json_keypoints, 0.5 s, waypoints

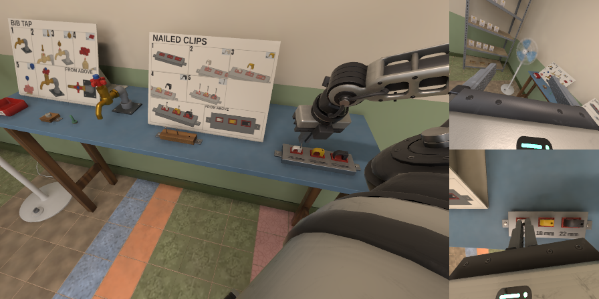R 271 -487 75, 28 -24 -93, -66 -75 -1, 5. L 326 500 424, 99 9 -7, 10 -97 23, 110. Head -40 44. Camera 102 -52 431, 55 -46 -70, -64 -77 0
{"right": {"points": [237.7, -459.1, 186.7, 279.4, -478.0, 75.0, 262.9, -496.8, 74.9]}, "left": {"points": [206.7, 489.2, 432.1, 332.6, 436.8, 439.1, 319.4, 562.5, 408.7]}, "head": [-0.698, 0.775]}

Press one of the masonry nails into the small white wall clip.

{"right": {"points": [237.5, -458.7, 173.3, 277.2, -479.4, 61.5, 264.0, -494.4, 61.4]}, "left": {"points": [207.2, 488.5, 432.3, 333.1, 436.2, 439.2, 319.9, 561.9, 408.9]}}
